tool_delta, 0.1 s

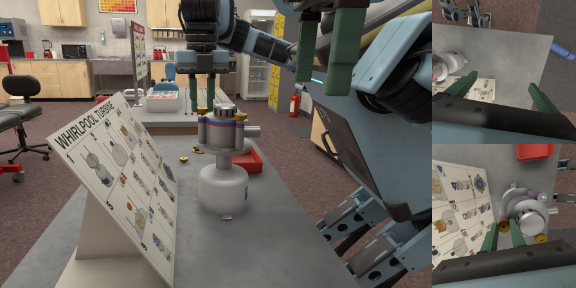R -30 122 623, 1 100 -1, 97 -1 23, 25. L 115 27 320, 0 100 0, -4 0 -100, 110. Base. Camera 375, 0 32 95, 100 -1 0

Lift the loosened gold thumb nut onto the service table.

R500500501501500447491 L500500500 B500500500
